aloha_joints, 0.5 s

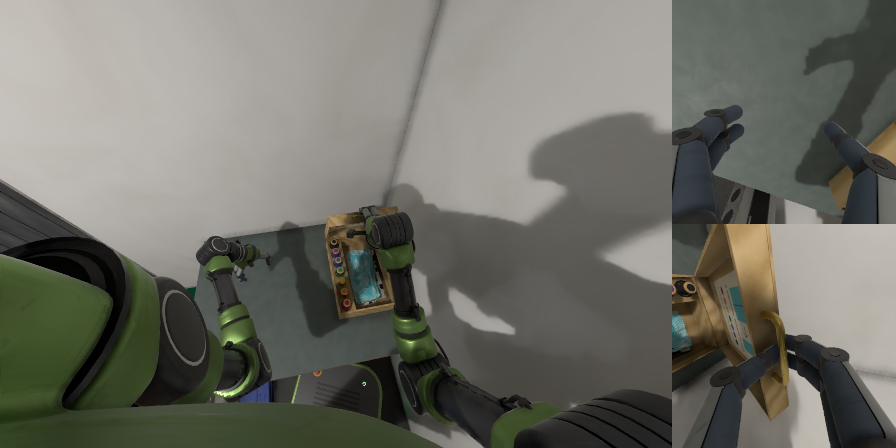R joints -28 7 122 -2 -105 4, 572 24 424, 83 35 -43, 39 17 90, 0, tips 0 -7 144, 12 2 145, -12 2 145. L joints 41 -4 101 40 -92 99, 406 407 167, 0 0 -100, 73 -68 0, 89, tips 0 53 146, 12 -53 147, -12 -52 147. Torso joints 820. Base. Camera 106 18 1016, 56 12 -82, 22 -98 0
[0.711, -0.064, 1.761, 0.698, -1.598, 1.734, 0.70, 0.000, 0.053, 0.146, 0.012, -0.053, 0.147, -0.012, -0.052, 0.147, -0.491, 0.130, 2.133, -0.041, -1.831, 0.073, 0.00, 0.000, -0.007, 0.144, 0.012, 0.002, 0.145, -0.012, 0.002, 0.145, 0.820, 0.000, 0.000, 0.000]

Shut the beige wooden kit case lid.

[0.712, -0.065, 1.761, 0.698, -1.598, 1.733, 0.71, 0.000, 0.054, 0.146, 0.012, -0.053, 0.147, -0.012, -0.053, 0.147, -0.522, -0.164, 2.288, -0.063, -1.640, 0.103, 0.00, 0.000, 0.007, 0.137, 0.012, -0.006, 0.141, -0.012, -0.005, 0.141, 0.821, 0.000, 0.000, 0.000]
